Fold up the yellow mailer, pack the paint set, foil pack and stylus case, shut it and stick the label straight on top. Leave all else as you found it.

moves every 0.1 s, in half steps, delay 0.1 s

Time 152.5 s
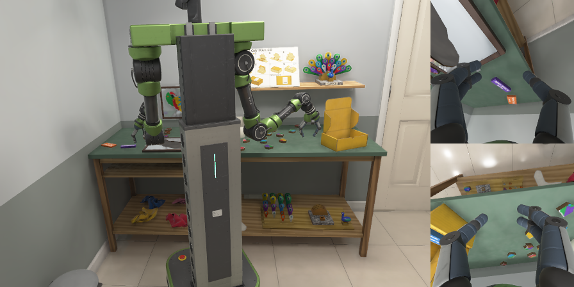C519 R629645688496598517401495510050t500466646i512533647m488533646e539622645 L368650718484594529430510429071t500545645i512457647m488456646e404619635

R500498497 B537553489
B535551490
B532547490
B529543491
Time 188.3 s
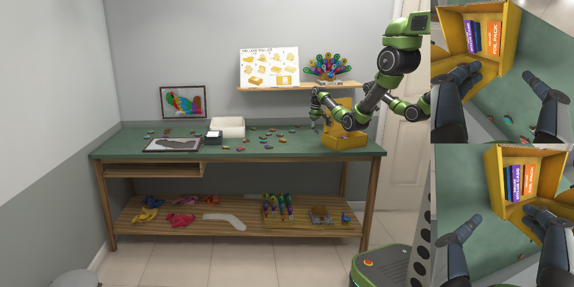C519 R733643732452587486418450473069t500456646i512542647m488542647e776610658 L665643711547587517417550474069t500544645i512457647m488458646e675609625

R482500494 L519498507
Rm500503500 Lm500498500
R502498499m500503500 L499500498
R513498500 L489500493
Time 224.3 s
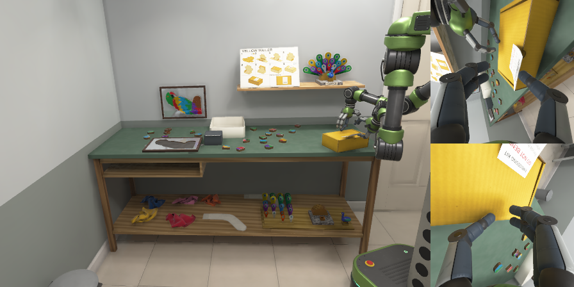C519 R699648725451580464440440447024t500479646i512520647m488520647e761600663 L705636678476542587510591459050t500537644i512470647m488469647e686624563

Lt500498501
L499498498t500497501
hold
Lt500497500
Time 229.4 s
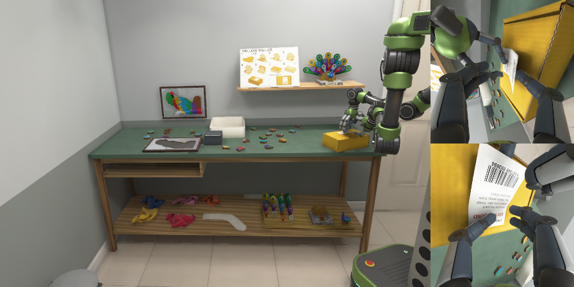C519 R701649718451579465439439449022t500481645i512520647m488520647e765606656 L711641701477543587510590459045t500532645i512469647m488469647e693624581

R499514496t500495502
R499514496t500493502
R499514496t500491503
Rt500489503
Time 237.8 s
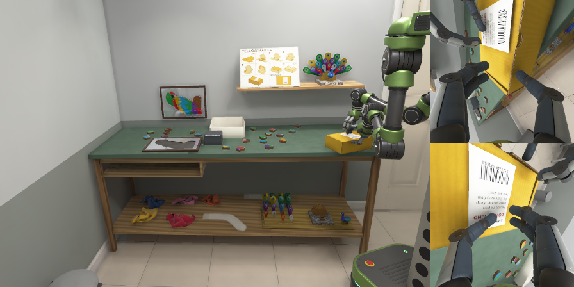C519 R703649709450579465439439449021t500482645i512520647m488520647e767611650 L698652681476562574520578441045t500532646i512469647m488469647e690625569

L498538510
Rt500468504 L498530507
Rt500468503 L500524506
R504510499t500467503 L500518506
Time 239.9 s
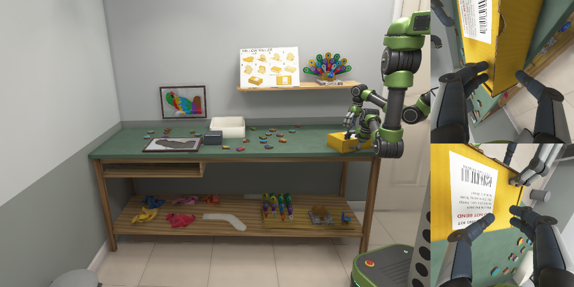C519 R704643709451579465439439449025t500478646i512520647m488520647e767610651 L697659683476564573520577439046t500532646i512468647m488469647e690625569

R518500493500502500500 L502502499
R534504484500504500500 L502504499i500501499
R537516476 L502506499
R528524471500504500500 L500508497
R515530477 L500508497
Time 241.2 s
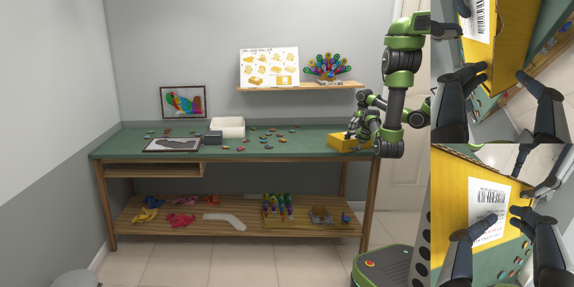C519 R710649705450580466437439451021t500482645i512520647m488520647e772614645 L698660682476563573520577440048t500532646i512467647m488467646e690625569

R492462494
R498460494t500501500 Li500506499m500506499
R502464493 Li500507499
R509476482504500502500 Lm500507499
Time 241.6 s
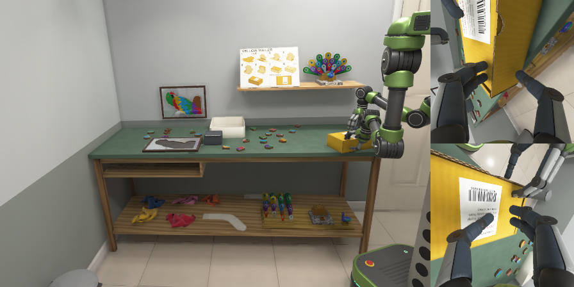C519 R708643704450580466437439451026t500477646i512520647m488520647e771614645 L697660683476563574520577440047t500532646i512468647m488468647e690625569

R514490470507500502500
R519508460503500500500
R519520460497500500500 Li500507499
R514528470494500500500
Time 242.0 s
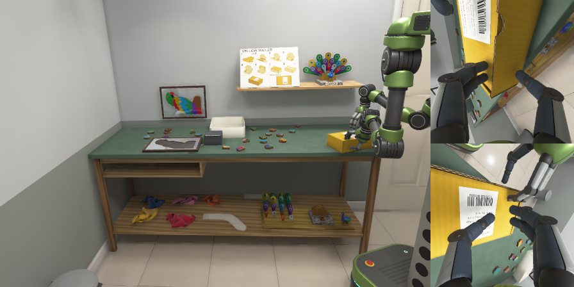C519 R710642700449580468437440450024t500479646i512520647m488520647e773616642 L697660683476563574520577440047t500532646i512468647m488468646e690625569

R509532482
R504530492 Lm500507500
R502526496
R502522499 Li500508499
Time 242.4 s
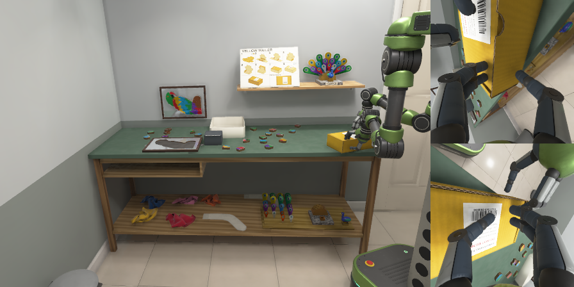C519 R712647696449579466437439451024t500479646i512520647m488520647e775618638 L697659683476563574520577440047t500532646i512468647m488468647e690625569

R502520499
R502514499 Lm500508499
hold
Rt500495502
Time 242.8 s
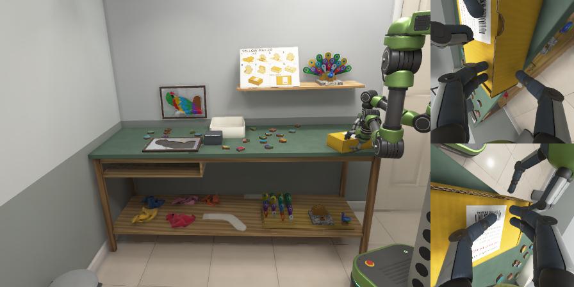C519 R712650696449579466437439451020t500483644i512520647m488520647e776618637 L697659683476563574520577440046t500532646i512469647m488468647e690625569

Rt500494502
R497506497t500493502
Rt500492503
Rt500491503 Lm500508498
Rt500490503
R496500495t500489503
R492488494t500488503
R489476491t500488503
R489466491504500502500
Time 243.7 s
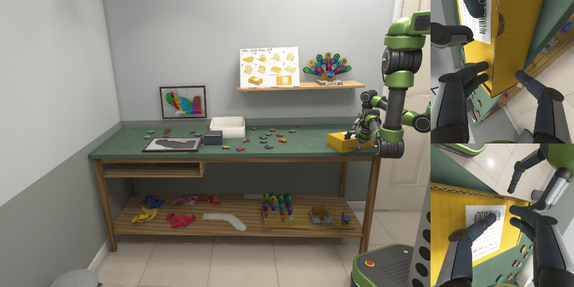C519 R712649696450580466437439451023t500480645i512520647m488520647e776618638 L697659683476563574520578440046t500532646i512469647m488469646e690625569

R498462494508500501500t500485500i500508500m500508500
R511460501517500499500t500493499i500511500m500511500
R522460507521500498500t500498499
R527462511525502495500t500503499
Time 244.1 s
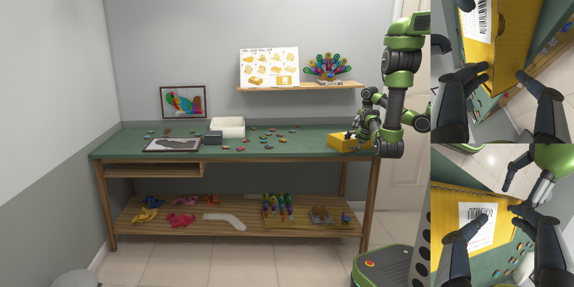C519 R711643695450581470437442448043t500465647i512526647m488526647e775618637 L697659683476563574520578440046t500532646i512469647m488469646e690625569

R540462519523502493500 L498508504
R560460530522502492500 L494508515
R576462540520502493500 L491508526m500507499
R582468544518502493500 L490508535m500507500
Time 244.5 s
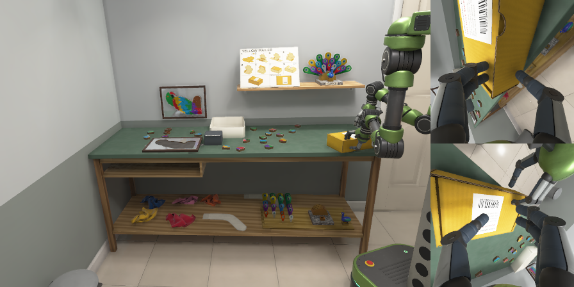C519 R718637699452586483435452441046t500468646i512531647m488531647e777619635 L697659683476563574520578440045t500532646i512470646m488470646e690625570

R576474540512502492500 L490508535
R567478535505502493500 L490508532
R549484527500500494500 L491508526
R527490514 L491508521
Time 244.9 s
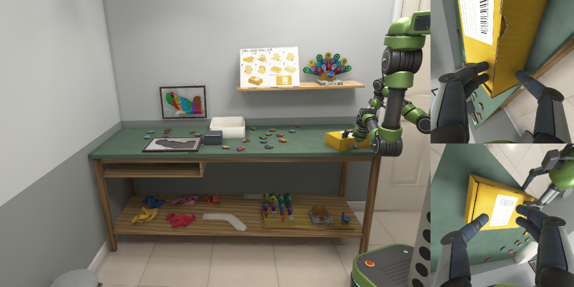C519 R732632706455589490432459439046t500468646i512531647m488531647e780619636 L696659690476563574520578440045t500532646i512470646m488470647e691625575

R511496504 L493502514i500506500
L495488507m500506499
L495468488t500507500i500497500m500498500
L489444462i500494500m500494500
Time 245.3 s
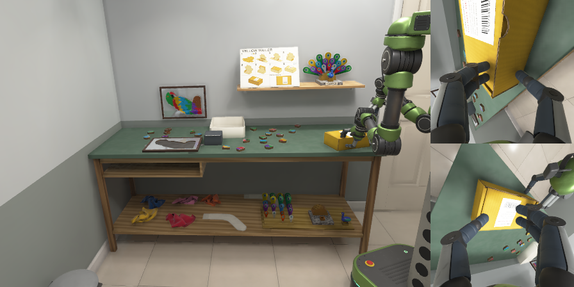C519 R735631708457590490432460439046t500468646i512531647m488531647e780619638 L695659692476563573520577440043t500532646i512472646m488472647e691625578

L480428439i500491500m500491500
L469426424i500493500m500492500
L464430423i500495500
L460436429
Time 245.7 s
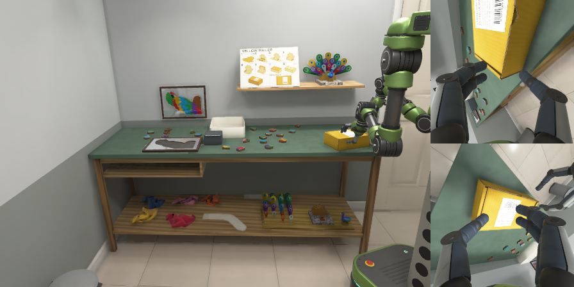C519 R735631708457590490432460439046t500468646i512531647m488531647e780619638 L692648684476564573520577439056t500538646i512465646m488465646e690625572

L461444436
L465452443
L475466458
R502500499 L485480476
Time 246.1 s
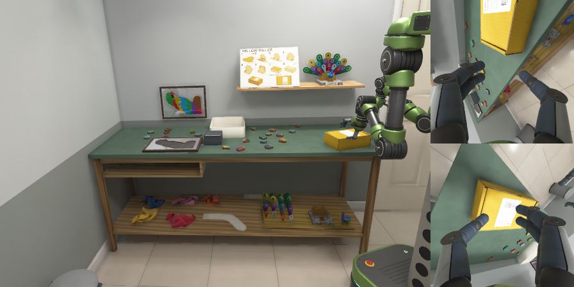C519 R735631708457590490432460439046t500468646i512531647m488531647e780619638 L684637671476564573520577439059t500539645i512463646m488462646e690624563

hold
hold
hold
hold
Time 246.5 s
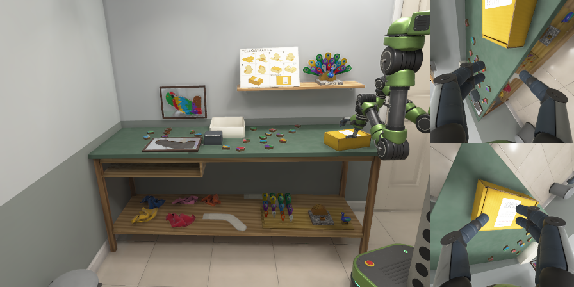C519 R735631708457590490432460439046t500468646i512531647m488531647e780619638 L683636670476564573520577439059t500539645i512463646m488462646e690624562

hold
hold
hold
hold
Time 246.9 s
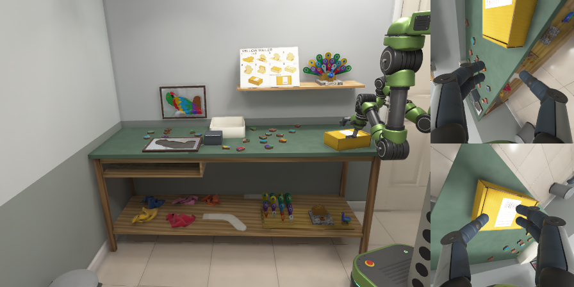C519 R735631708457590490432460439046t500468646i512531647m488531647e781619638 L683636670476564573520577439059t500539645i512463646m488462646e690624562

hold
hold
hold
hold
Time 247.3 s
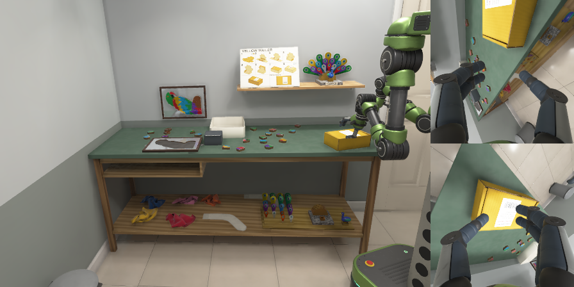C519 R735631708457590490432460439046t500468646i512531647m488531647e781619638 L683636670476564573520577439059t500539645i512463646m488462646e690624562

done
